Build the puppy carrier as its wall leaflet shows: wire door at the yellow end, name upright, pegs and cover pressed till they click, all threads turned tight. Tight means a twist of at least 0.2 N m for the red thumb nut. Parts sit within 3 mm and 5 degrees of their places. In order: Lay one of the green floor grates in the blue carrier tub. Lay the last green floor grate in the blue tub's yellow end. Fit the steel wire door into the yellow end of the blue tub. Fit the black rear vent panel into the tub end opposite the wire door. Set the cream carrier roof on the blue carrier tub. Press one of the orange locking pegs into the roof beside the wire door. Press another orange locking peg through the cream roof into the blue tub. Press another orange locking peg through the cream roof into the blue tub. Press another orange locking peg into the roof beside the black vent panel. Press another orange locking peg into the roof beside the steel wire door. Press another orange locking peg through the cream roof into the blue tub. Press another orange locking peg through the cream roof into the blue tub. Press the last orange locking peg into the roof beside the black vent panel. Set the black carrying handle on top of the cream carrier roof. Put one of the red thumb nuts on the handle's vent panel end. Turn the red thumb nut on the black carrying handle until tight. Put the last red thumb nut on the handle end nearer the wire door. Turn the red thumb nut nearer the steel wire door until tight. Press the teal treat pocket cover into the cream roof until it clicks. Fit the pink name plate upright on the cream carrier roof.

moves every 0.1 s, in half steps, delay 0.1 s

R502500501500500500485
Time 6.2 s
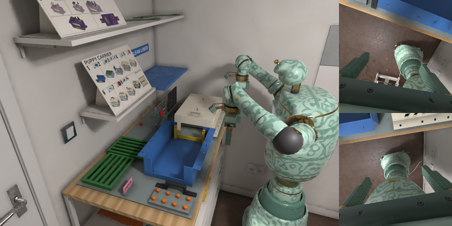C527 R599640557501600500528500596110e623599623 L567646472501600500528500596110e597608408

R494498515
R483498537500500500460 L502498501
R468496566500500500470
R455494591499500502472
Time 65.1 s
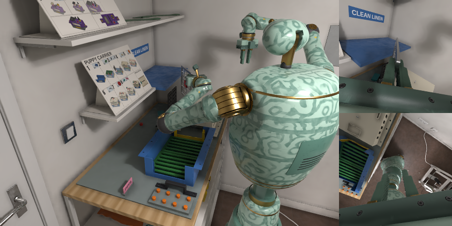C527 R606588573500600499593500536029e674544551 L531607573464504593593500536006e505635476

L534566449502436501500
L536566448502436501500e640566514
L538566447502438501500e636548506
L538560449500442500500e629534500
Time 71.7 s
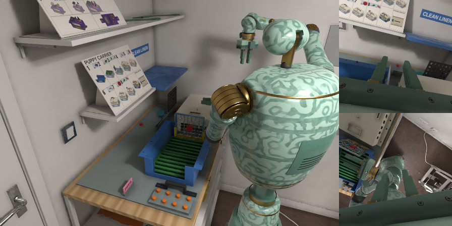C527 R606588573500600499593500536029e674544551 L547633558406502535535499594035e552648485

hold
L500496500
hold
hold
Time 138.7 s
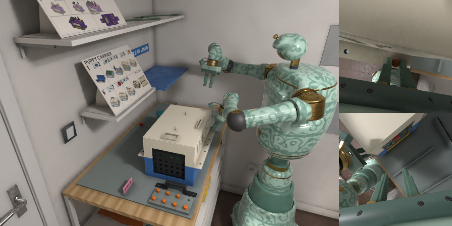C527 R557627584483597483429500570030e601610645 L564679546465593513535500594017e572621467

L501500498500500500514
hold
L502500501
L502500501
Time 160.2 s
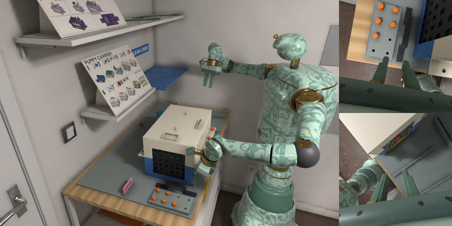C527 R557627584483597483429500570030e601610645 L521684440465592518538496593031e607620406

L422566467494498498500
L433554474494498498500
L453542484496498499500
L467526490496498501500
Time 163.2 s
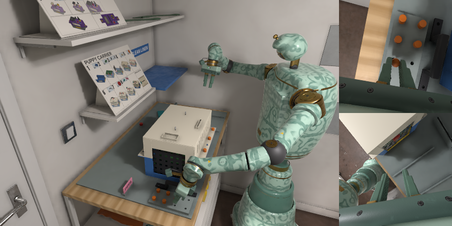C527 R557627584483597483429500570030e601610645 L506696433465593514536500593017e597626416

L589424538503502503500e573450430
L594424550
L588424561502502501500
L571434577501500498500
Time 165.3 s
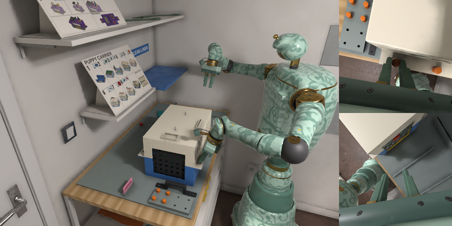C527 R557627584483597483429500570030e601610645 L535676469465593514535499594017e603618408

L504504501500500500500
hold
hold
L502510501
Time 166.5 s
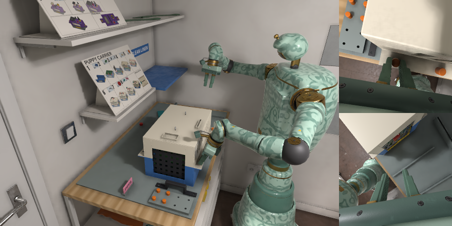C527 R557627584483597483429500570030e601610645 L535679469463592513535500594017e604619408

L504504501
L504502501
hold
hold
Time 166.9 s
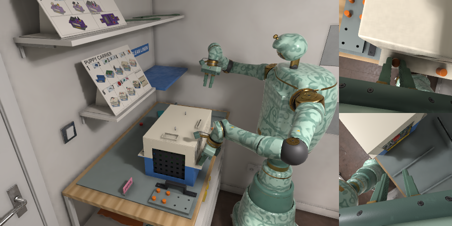C527 R557627584483597483429500570030e601610645 L535679469464592513535500594017e603619408

hold
L504500501501500498514
hold
hold
hold
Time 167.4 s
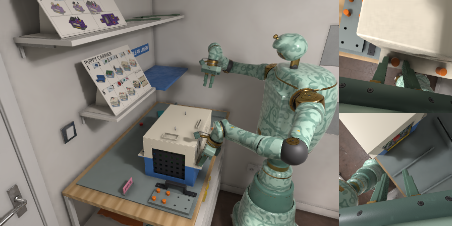C527 R557627584483597483429500570030e601610645 L536679469465593513535500594031e604619408

L500496500
L505480497
L512460495
L514438496
L513418498e507460490
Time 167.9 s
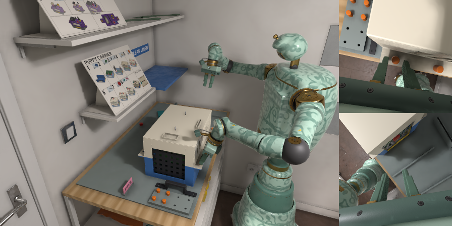C527 R557627584483597483429500570030e601610645 L537673469465593514535500594031e605616407

L509402498
L502398499
L500404500
L499416502
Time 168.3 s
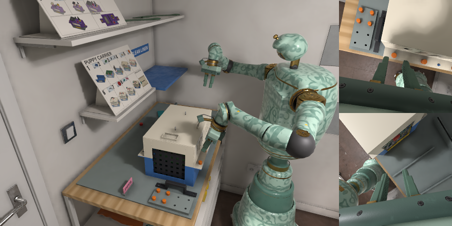C527 R557627584483597483429500570030e601610645 L538652468465593513535500594031e605607406

L499438502
L500460500
L500480500
hold
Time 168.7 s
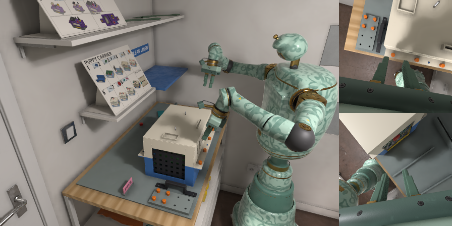C527 R557627584483597483429500570030e601610645 L538640468465593513535500594031e604604407

hold
hold
R502494501e504490501 L502494501e501498498
R502480501e507470504 L502480499e502492501
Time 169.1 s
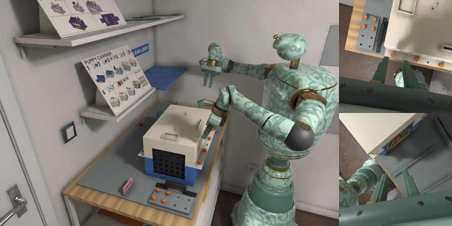C527 R557626584483597483429500570030e601610645 L538640468465593513535500594031e604604407

R502464501e511450505 L502464499e501480502
R502458499e512444503 L502460501e501472502
R502466499e510452503 L502466501e501474502
R500482500e507468504 L500482500
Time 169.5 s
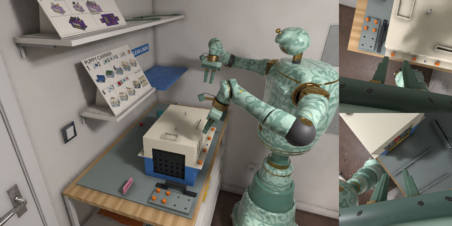C527 R557618583483597483429500570030e604598645 L539632468465593513535500594031e604598408

hold
hold
hold
hold
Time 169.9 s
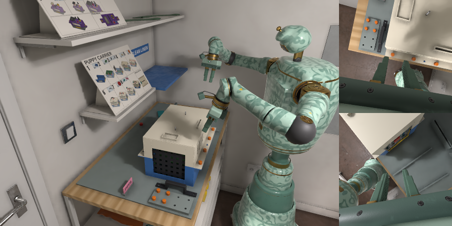C527 R557618584483597483429500570030e604597646 L538631468465593513535500594031e604598408

B500500499
B502503493
B505507482
B509511469
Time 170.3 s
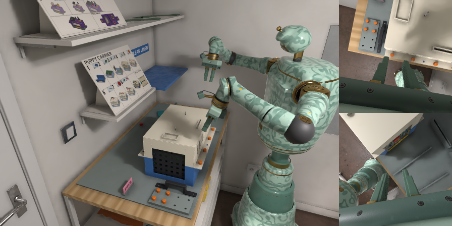C527 R558618585482597483431500572030e606597646 L536631470465593514537500593031e600598408

B512515457
B515519446
B517523437
B519524431
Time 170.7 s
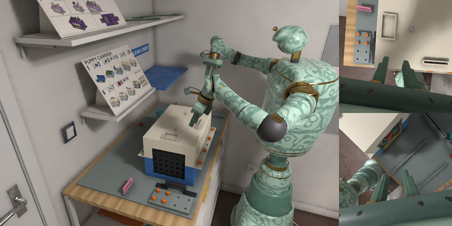C527 R560618594480597486443500582030e617597646 L521631484468593519551500586031e575598412

B521526426
B522526425
B521526427
B520525430
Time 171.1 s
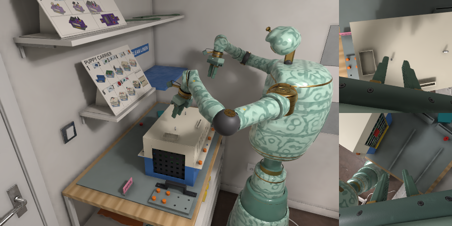C527 R566618606477597491463500593030e634597644 L503631507473593526569500572031e540598425

B518523434
B516520442
B513517453
B511513463
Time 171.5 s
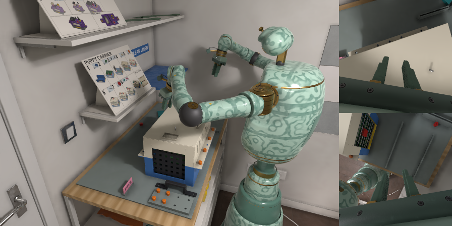C527 R573618614476597495480500598030e647597639 L494631528478593530581500559031e515598441

B507509476
B503504489
hold
R504498499
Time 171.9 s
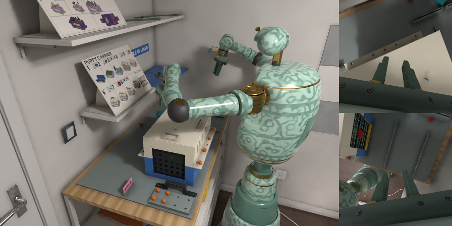C527 R575618615476597496484500599030e650597638 L492631533480593531584500555031e509598446

hold
hold
hold
hold
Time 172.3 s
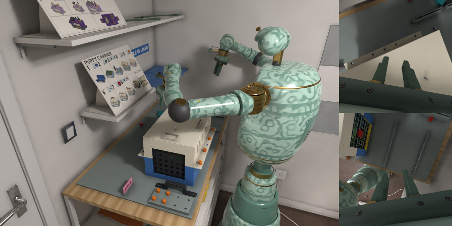C527 R575618616476597496484500599030e650597638 L492631533480593531583500555031e509598446

hold
L497502476
L490506449
L483508414495498494500
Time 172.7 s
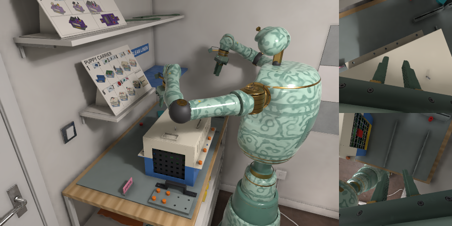C527 R575618616476597496484500599030e650597638 L491632528479593531583500555031e511598441

L481510388490496491500
L480514377489494488500
L478516375487494488500
L476516374487494488500
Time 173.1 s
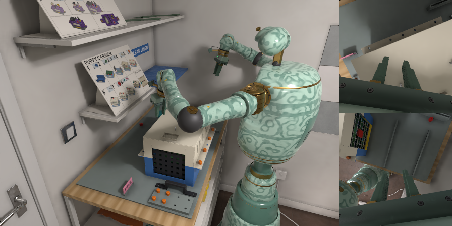C527 R575618616476597496484500599030e650597638 L486635503486596524581498558031e520598424

L477516372487494488500
L479520373487494486500
L480528375486494485500
L485548387485494487500
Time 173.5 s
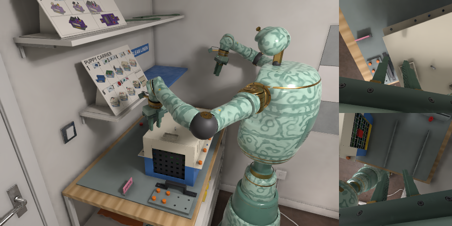C527 R575618615476597496484500599030e650597638 L481640476495599514578495562031e530597413

L488570399487494488500
L494590415488494490500
L499602431490494491500
L503610447490496493500
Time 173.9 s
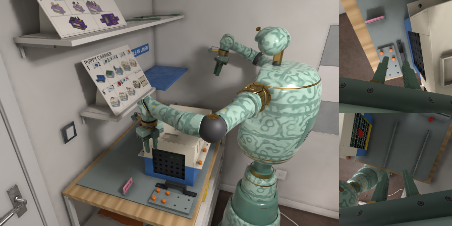C527 R575618615476597496484500599030e650597638 L479659457503600506575494566031e534596409

L506614458489496495500
L510614472489496495500
L514608487488496497500
L517596499488498497500
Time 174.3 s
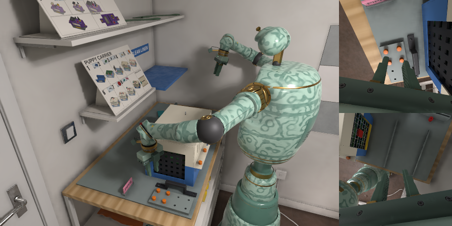C527 R575618615476597496484500599030e650597638 L481684450507600498573496568031e531600412

L517580507490498499500
L512558508492498500500
L510540507494498500500
L505520504
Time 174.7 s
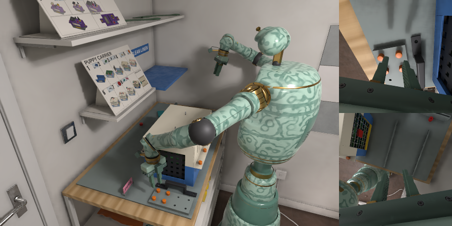C527 R575618616476597496484500599030e650597638 L484698452508599491572500570031e526604417

L502504501500500500500
hold
hold
L503510503
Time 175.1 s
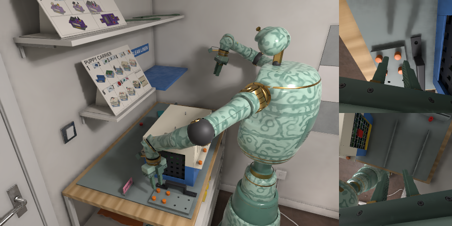C527 R575618616476597496484500599030e650597638 L484698452508599491572500570031e526605417

L505520504
L505530504
L503532503
L503526503
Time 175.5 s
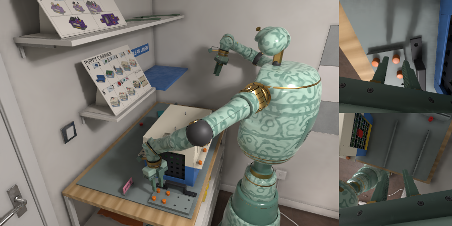C527 R575618616476597496484500599030e650597638 L485704452509599491572500570031e525607419

L502516501
L500510500e494496507
Le494496507
hold
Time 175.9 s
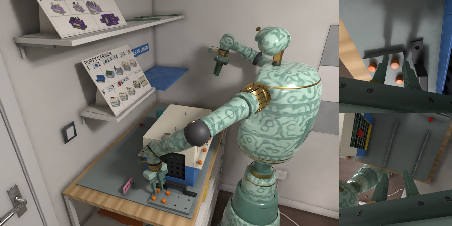C527 R575618616476597496484500599030e650597638 L485707453508599491572500570031e523607420

hold
L501500498
L501500498500500500469
hold
hold
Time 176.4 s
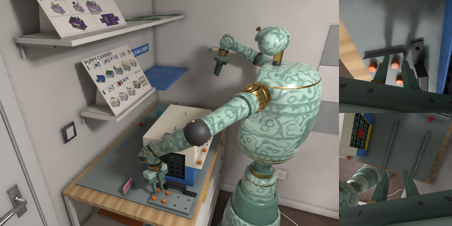C527 R575618616476597496484500599030e650597638 L485707452508599491572500570017e523607420

hold
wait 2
L502478501
L500454500
L494440498500498500500
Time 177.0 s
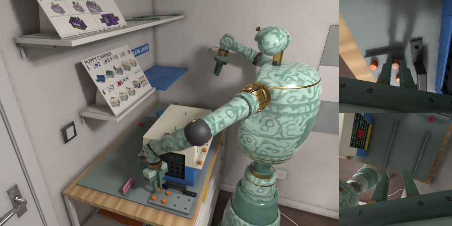C527 R575618616476597496484500599030e650597638 L485702452508599491572500570017e525605418

L487432496502496499500
L475422493505492497500
L469412493505490497500
L465398500505488497500
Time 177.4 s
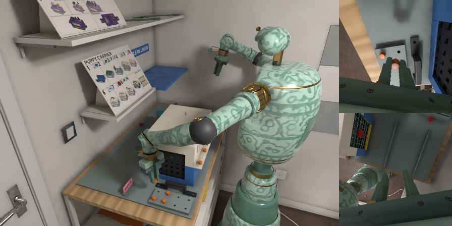C527 R575618616476597496484500599030e650597638 L480686451510599495568497573017e528601415

L463388512504488499500
L468388532501486498500
L475390551498486499500
L479394565496486501500
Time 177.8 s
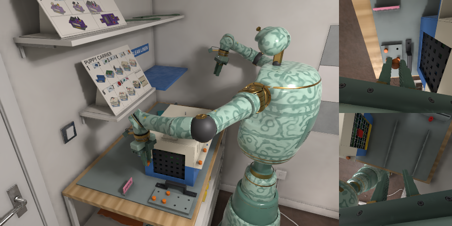C527 R575618615476597496484500599030e650597638 L473661458511599497561496579017e526600417

L481396574495486503500
L484404583495488503500
L488416590496490501500e453480568
L490438605498490501500e455474576
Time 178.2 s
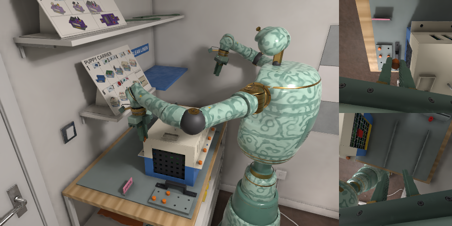C527 R575618615476597496484500599030e650597638 L469641475510599495553499585017e517597429

L494462619499490504500
L501488625501490504500
L505504626503492503500
L507514627503492503500
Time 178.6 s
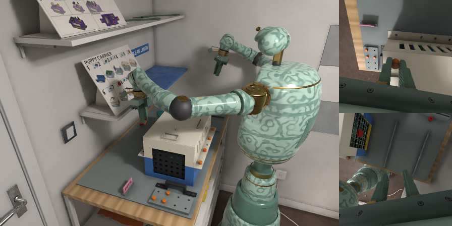C527 R575618616476597496484500599030e650597638 L469636501508600495547501588017e509594448

L509522626503492505500
L514530623503492505500
L521534621503492503500
L526540618503492503500
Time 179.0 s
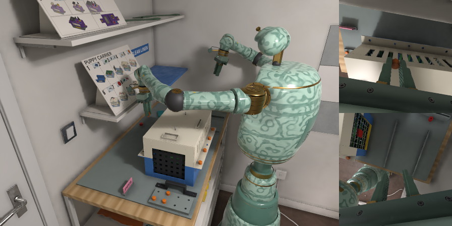C527 R575618616476597496484500599030e650597638 L472642528506600496541501591017e506595468

L531544615503492505500
L538546613503492503500
L539546609502494499500
L538548599499496496500
